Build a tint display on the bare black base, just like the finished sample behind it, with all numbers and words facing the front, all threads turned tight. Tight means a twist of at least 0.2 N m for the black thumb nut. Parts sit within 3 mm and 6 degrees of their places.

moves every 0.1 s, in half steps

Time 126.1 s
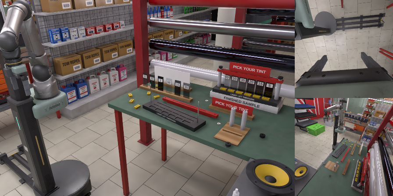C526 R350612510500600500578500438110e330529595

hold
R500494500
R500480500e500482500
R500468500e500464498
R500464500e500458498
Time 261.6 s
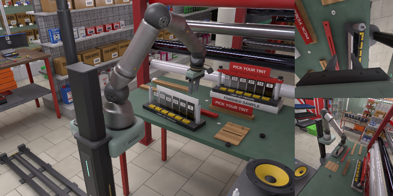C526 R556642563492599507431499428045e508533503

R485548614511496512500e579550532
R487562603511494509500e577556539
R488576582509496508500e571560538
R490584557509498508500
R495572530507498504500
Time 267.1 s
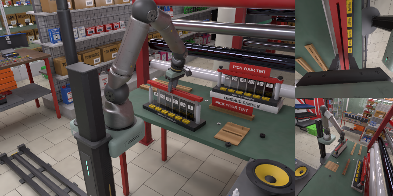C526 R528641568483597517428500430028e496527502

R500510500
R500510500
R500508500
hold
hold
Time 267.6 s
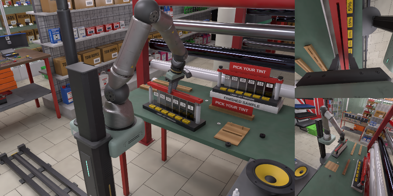C526 R528643568483597517429500430028e498528502

hold
R500510500e513506494
R500522500
R500524500
R500518500
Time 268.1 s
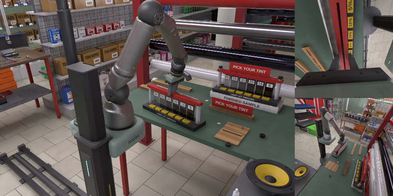C526 R528648568483597517429500430028e501530501

hold
R500502500
hold
hold
R500502500500500500510
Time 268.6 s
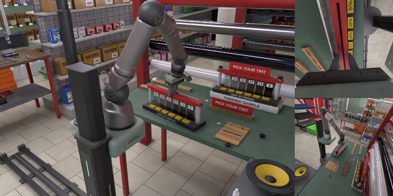C526 R528648568483597517429500430028e502530502

R500502500500500500506
hold
hold
hold
hold
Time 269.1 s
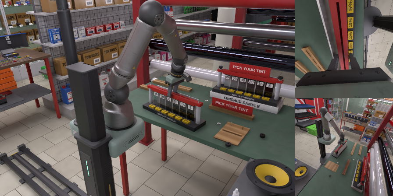C526 R528648568483597517429500430034e502530502

hold
hold
hold
hold
R500482500
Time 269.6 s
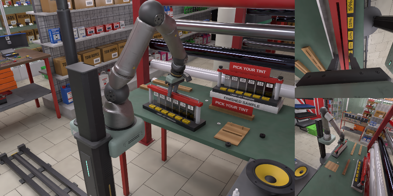C526 R528648568483597517429500430034e502530502

R503464502
R514452511498500499500
R530452524497498498500
R557474541498498496500e539518513
R579502555496496495500e582540524
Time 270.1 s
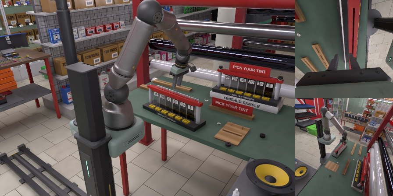C526 R537638574485598515429500429034e501529503

R591526565494494494500e596552542
R592538568493494493500e591560555
R591544565492496490500e582564561
R591546565492496490500
R591548565492494490500
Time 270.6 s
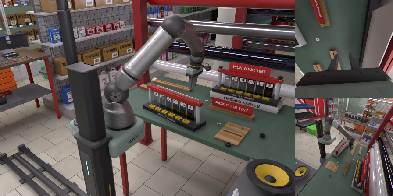C526 R562649593491599507433499426034e525546518

R591550565493494488500
R590554564495494490500e551580568
R585562561494494491500e549590569
R575574550495496492500
R559578542497496493500
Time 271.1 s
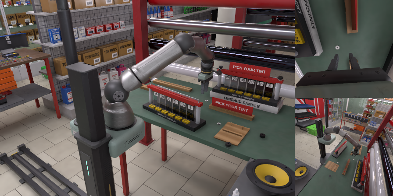C526 R584666608498600501437499423034e539569537

R538564526497496493500
R519546512
R505522503
R500508500
hold
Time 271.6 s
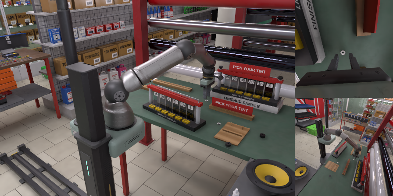C526 R588675611500600500438500422034e541578544

R500500500
R502502501
R503512502
R504524500
R504530500
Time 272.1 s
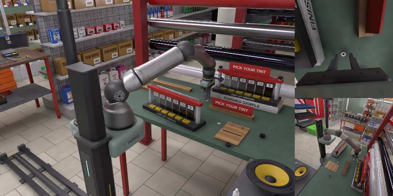C526 R589678611500600500438500422034e541579544

R502530501
R500520500
hold
hold
R500502500500500500466
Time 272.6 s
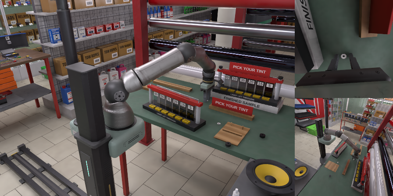C526 R589681611500600500438500422034e542582545

hold
hold
hold
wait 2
R496482500e499490490
R483460496e494470484
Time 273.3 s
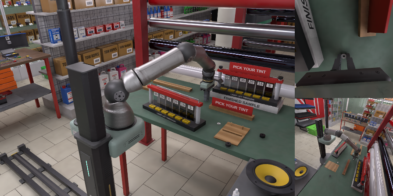C526 R588680611500600500438500422016e542581544

R452438490500496500500e479436477
R417428490500494500500e464412470
R395428486500494500500
R388436483499492502500
R382442484499490502500
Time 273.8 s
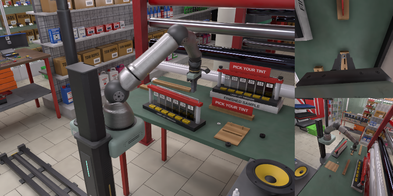C526 R563661607501600500443501418016e532558537

R380444483499490502500e442424475
R380446483499492502500e441430474
R380446483499492502500e435434475
R379446485499490502500
R380446483499490502500
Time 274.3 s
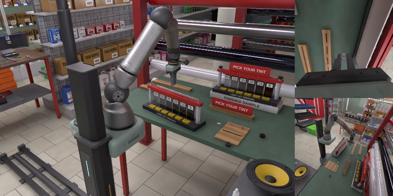C526 R534647603501600500450500414016e513539530

R380446483499492502500
R379448485499492502500e417450473
R384456485501492503500e421460476
R398468485e429468481
R432490492500498500500
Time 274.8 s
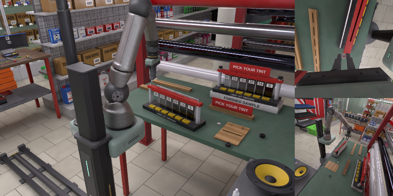C526 R501635598500600500456500410016e491526524

R466508497500498500500
R488512500
R497506501
hold
hold
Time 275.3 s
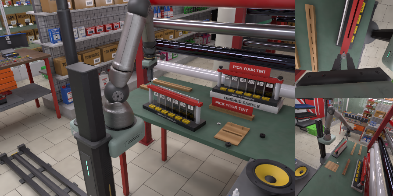C526 R498637598500600500456500410016e490526525

hold
R499512502
R498524503
R499526502
R500524500
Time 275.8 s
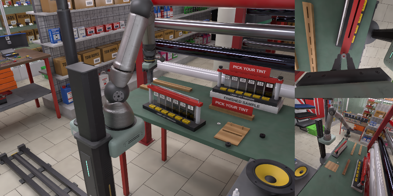C526 R498640599500600500456500410016e492527527

R500524500
R500522500
R500512500
hold
hold
R500500500500500500514
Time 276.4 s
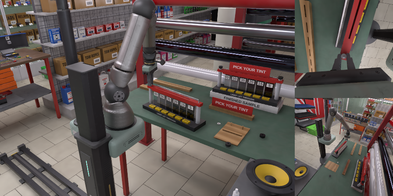C526 R498645599500600500456500410016e495528529

hold
hold
hold
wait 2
R501480498
R509462494500500500503
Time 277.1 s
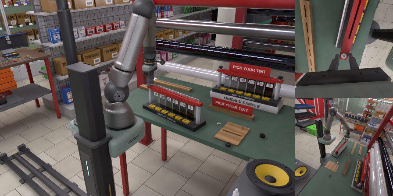C526 R498643599500600500456500410030e493528528

R540460474e483488460
R575468453e490490453
R599480437e496492455
R606494430500498500500e509498460
R612504429e524506463
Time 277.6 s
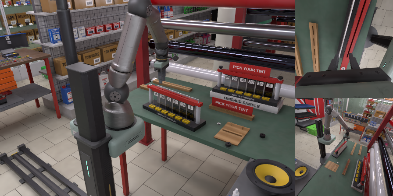C526 R515636588500600500456500410033e491525517

R612508429e534512465
R612510429498498499500
R612510429
R610510428500498500500e548524462
R610510428e553528458
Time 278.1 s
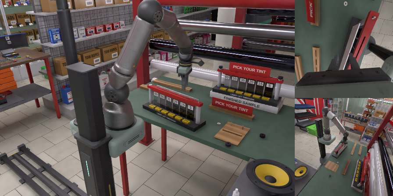C526 R549638566500600500458500409033e502530507

R613512427e552532462
R609516429e553536465
R604528433498498499500e556542467
R596542438e562548470
R579566451
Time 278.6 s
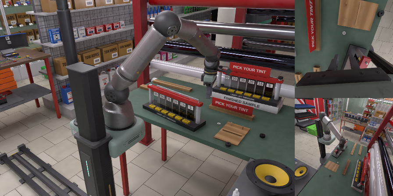C526 R578645547499600500459500409033e519541497

R563586460
R546602472501498498500
R530608483e555562495
R513588494e542550501
R504560500e526530504
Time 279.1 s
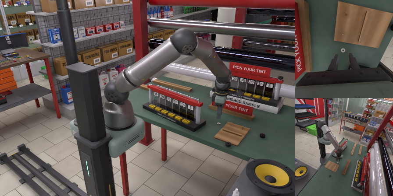C526 R590671539499600500460500408033e534557495

R500528500
R500508500
hold
R499500502
R499502502
R502512501
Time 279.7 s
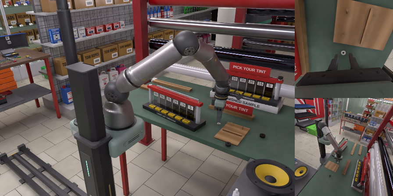C526 R590675540500600500460500408033e535559495

R503524502
R503530502
R502528501
R500518500
R500508500
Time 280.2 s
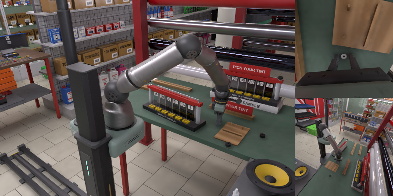C526 R590681540500600500460500408033e538562497

hold
hold
R500502500500500500467
hold
hold
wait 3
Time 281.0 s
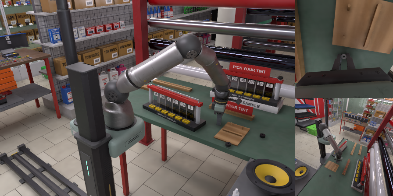C526 R590681540500600500460500408016e538562497

R500482500500496500500
R498456499500488500500
R491418499500472500500e466460476
R481390497500456500500e450448466
R464378494500442500500e436440462
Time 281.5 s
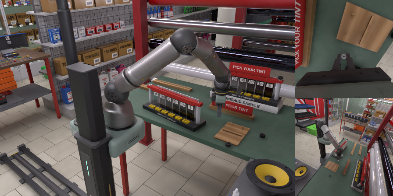C526 R589668540500600500475500403016e531554492

R445382489499434502500e427438463
R426396486499432502500e418436465
R413410485501434503500e409438468
R408428484501444503500e407444474
R416448487499458502500e415454484
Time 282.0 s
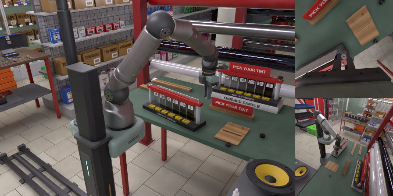C526 R568638536500600500538500408016e507537484

R444480491499476502500
R473506494501490503500
R492512497
R497506501
hold
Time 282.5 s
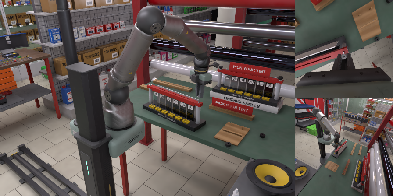C526 R560636535500600500549500413016e501534482

hold
hold
R501512498
R501524498
R500528500
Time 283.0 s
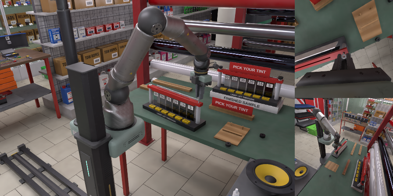C526 R560639534499600500549500413016e503534482

R500526500
R500524500
R500522500
R500514500
hold
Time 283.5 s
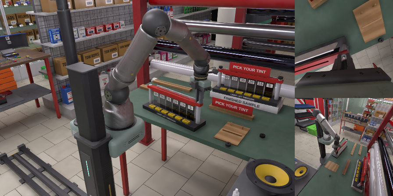C526 R560645535499600500549500413016e506536483

hold
hold
R500500500500500500514
hold
hold
hold
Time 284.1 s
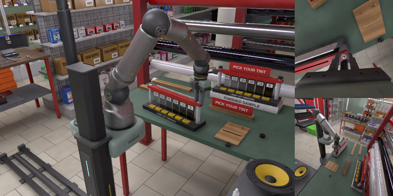C526 R560645534500600500549500413030e506536482

hold
hold
R500482500
R503464495500498500514e480490494
R512464477500494500500e482496484
R527478458500492500500e491504473
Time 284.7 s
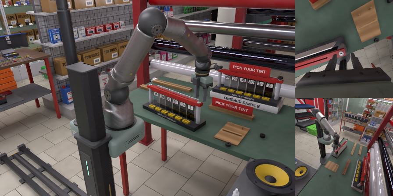C526 R562639531500600500551500414044e503535481

R541510436500486500500e511522460
R549544420500482500500e531540448
R552566415500478500500e540552445
R553574417500476500500e540558445
R550576418500476500500e539562446
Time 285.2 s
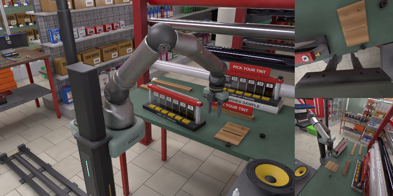C526 R576653510499600500567501425044e510546467

R550576418499476497500e537564450
R549574420499478497500e533564455
R546570427498482499500e529562462
R535554444498488499500
R521534466
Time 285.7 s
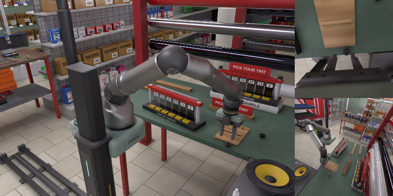C526 R587671491499600500578500437044e519563456

R510514485501498498500
R503504495
hold
hold
R502516501
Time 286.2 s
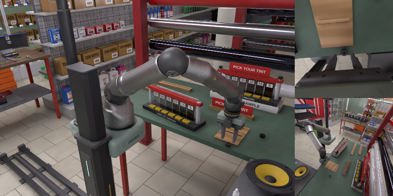C526 R588672490500600500578500438044e519565455

R504534500
R503540502
R502536501
R500524500
hold
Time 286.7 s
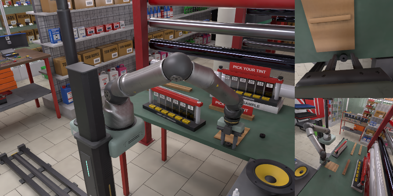C526 R588681490500600500578500438044e523569455

R500500500
R500500500500500500460
R500500500500500500460
R500500500500500500460
R500500500500500500490
R500500500500500500490
R500500500500500500490
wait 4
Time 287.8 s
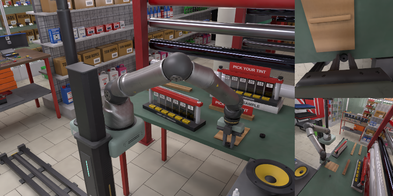C526 R588681490500600500578500438025e523569455

R500480500500496500500
R499456502500490500500e483482496
R492422509500478500500e469466497
R485398516500466500500e460452500
R477392528500458500500e456448505
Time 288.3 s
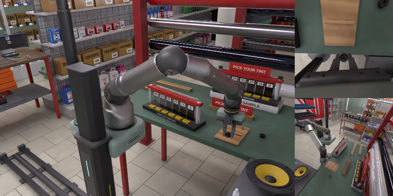C526 R587665492500600500587500451025e517562455

R468404539499454502500e460454508
R457420553499452502500e464460508
R446434566500448500500e466464509
R436452578502440501500e472470511
R426464586501434503500e482478510
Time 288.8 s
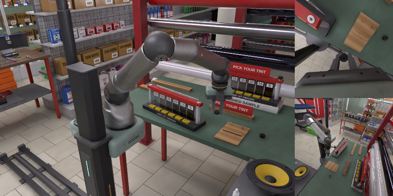C526 R576645505501600500600499492025e507551458

R422474593502430501500e492486509
R420480596502426501500e501492510
R419482598500424500500e510498514
R422482597500424500500
R422482597501422503500
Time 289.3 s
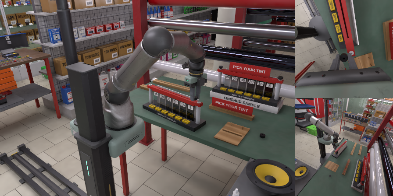C526 R552638534501600500577500564025e507548461

R422482597501422503500
R419482598502422501500
R419480598502424501500e551512547
R420480596502428501500e554512560
R422482597500430500500e551508573
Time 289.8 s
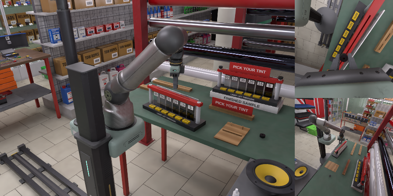C526 R530633560500600500515500599025e520550474

R419482598500432500500
R420482596501436503500
R422484597501442503500
R420490596502448501500
R426502590500456500500
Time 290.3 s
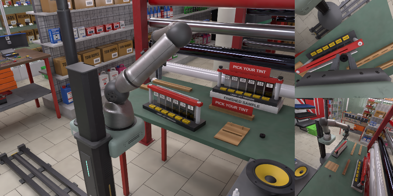C526 R508628587500600499457500590025e530550502

R436514578500466500500
R459526550502478501500
R482530521503488499500
R496520502
R500510500
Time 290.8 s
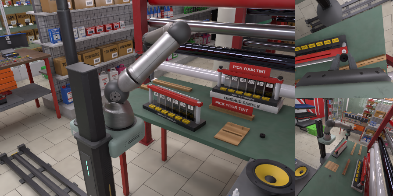C526 R498634598500600500441500580025e531552518

hold
hold
hold
R500514500
R502530501e512516510
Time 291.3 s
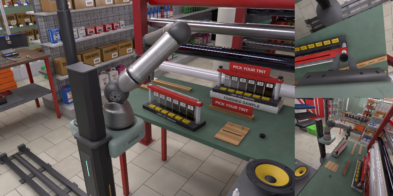C526 R498637598500600500441500581025e531553518

R502534501e514518511
R500530500e508510510
R498520499
R500512500
R500506500
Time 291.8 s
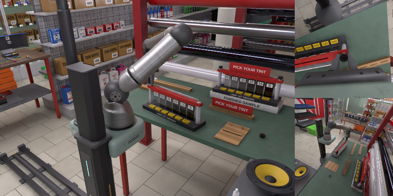C526 R498643599500600500441500581025e534555520

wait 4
R503502499
hold
hold
R503502499500524500500
R503502499500552500500
R501502498500582500500
